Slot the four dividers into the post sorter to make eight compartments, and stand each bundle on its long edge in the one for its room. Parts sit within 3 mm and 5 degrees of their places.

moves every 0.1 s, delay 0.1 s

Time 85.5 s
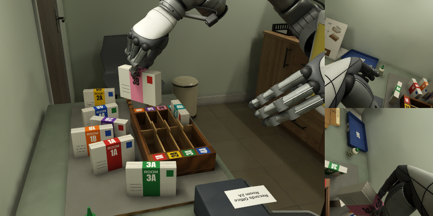C525 R485553423466590529439503421011t515531634i516568635m507549568r489547560e549480506 L550549371454567558572490569104t509510633i525388635m506387635r489387631e669489329

R518499539501520499500t501515496e512486511
R518501539502520499500t501515496e511487509
R518505539502520499500t500515496e510490507
R517509538502520499500t500516496e508492505
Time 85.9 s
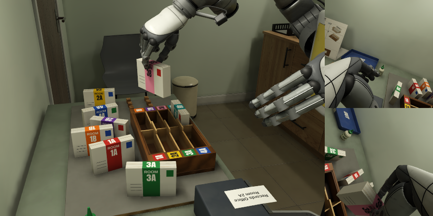C525 R493553439476589538420504441011t515531634i516568635m507549568r489547560e554473512 L550548371454567558572490569104t509510633i525388635m506387635r489387631e669489329

R517516536501520499500t500516496e504496503
R515522533501520499500t500516496
R512532528501517499500t500515495
R509538522502514499500t500515495
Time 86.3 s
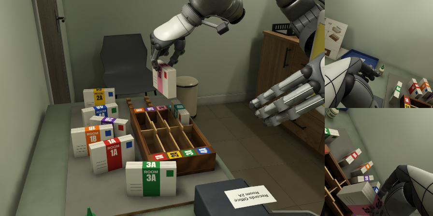C525 R499561453488589543406505465011t515531634i516568635m507549568r489547560e557471515 L550548371454567558572490569104t509510633i525388635m506387635r489387631e669489329

R506534513501508499500t500515495e488512490
R503524505t500515496e491510491
R502511501500501500500t500515496
R502503501t500515496
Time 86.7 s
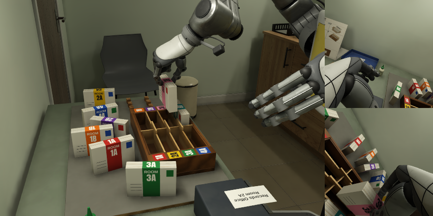C525 R501574458494589545404506474011t515531634i516568635m507549568r489547560e553475513 L550549371454567558572490569104t509510633i525388635m506387635r489387631e669488329

Rt500515496
Rt500515496
Rt500516496
Rt500516496
R501500500t500515496
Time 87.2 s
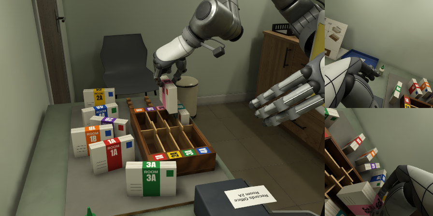C525 R501574458494589545403506475011t515531634i516568635m507549568r489547560e552476512 L550549371454567558572490569104t509510633i525388635m506387635r489387631e669489329

R500500500t500515495
Rt500515495
Rt500515495
Rt500515496
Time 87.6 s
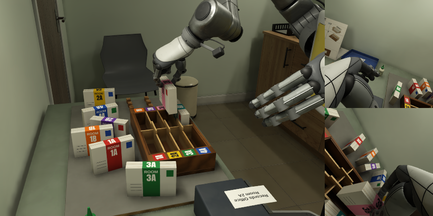C525 R501574457494589545403506475011t515531634i516568635m507549568r489547560e552476512 L550549371454567558572490569104t509510633i525388635m506387635r489387631e669489329

Rt500515496
R501503500t500515496
R500511500t500516496
R500521500500500499500t500516496
R500527501t500516496
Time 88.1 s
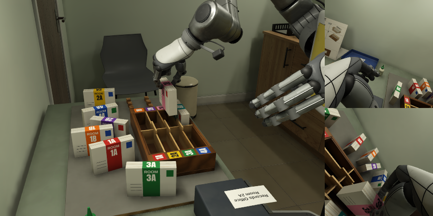C525 R501576457494589545403506475011t515531634i516568635m507549568r489547560e551477512 L550548371454567558572490569104t509510633i525388635m506387635r489387631e669489329

R501529501t500515495
R501529501t500515495
R502525501t500516495e490515492
R501519501t500515496
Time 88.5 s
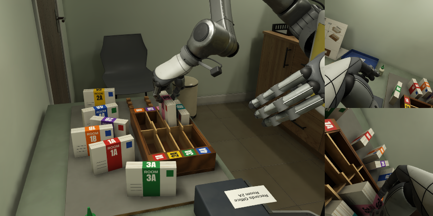C525 R501588457495589546404507475011t515531634i516568635m507549568r489547560e545485509 L550549371454567558572490569104t509510633i525388635m506387635r489387631e669489329

R501513500t500515496
R501510501t500515496
R501506502t500516495
R501502501t500516495
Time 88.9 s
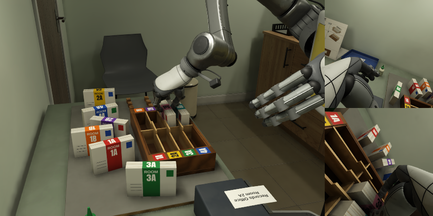C525 R501595457495589546403507475011t515531634i516568635m507549568r489547560e543489507 L550548371454567558572490569104t509510633i525388635m506387635r489387631e669489329

R501500501t500516495
Rt500515496
Rt500515496
Rt500508498i501492498
Rt500501500i500500501
R500500500t500499500i500501500
hold
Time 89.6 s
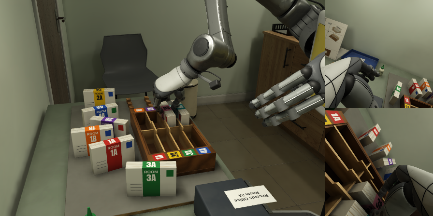C525 R501596457495589545403507475012t515531634i516569635m507549568r489547560e542489508 L550548371454567558572490569104t509510633i525388635m506387635r489387631e669489329

R500494501i500500499
R500483501t500499500i500501500
R495475502498504501500t499495500i500505500m500500501
R486473504495510503500t499493500i500508500m500499505r500498505
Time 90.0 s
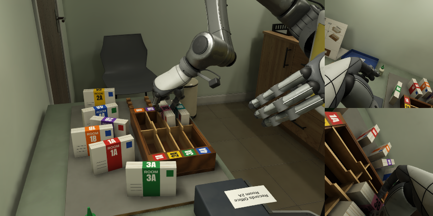C525 R500593457495589545403507475014t515529634i516570635m507549568r489547560e543488508 L550549371454567558572490569104t509510633i525388635m506387635r489387631e669489329

R479478506493514504500m499498508e504494505
R477484506492516505500m499498508r500499506e501498502
R478490506492517505500m499500506r500499506e498502501
R478493506491517505500m500500504r500499505e496506501
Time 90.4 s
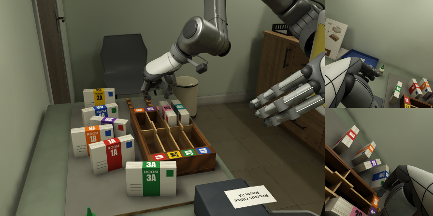C525 R493585458498592538400501492023t514523634i516578635m507547576r489545566e545485511 L550548371454567558572490569104t509510633i525388635m506387635r489387631e669489329

R478495506491516506500
R478496507492516506500r500499502
R479497507492516505500
R478497506492517505500
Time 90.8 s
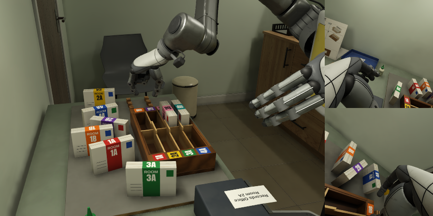C525 R484583460499596527401494516024t514522634i516579635m507546579r489544571e544487512 L550548371454567558572490569104t509510633i525388635m506387635r489387631e669489329

R478498506491517506500m500501501
R479499506491516506500
R479499506492516505500e494510496
R478499506492516505500e494510493
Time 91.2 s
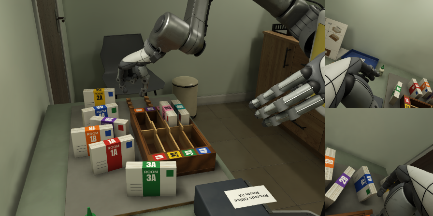C525 R474582462497599515409491540024t514522634i516579635m507547580r489543571e541491512 L550549371454567558572490569104t509510633i525388635m506387635r489387631e669489329

R478500505492517505500
R479501506491517506500
R480502506491516506500
R479502506492516505500
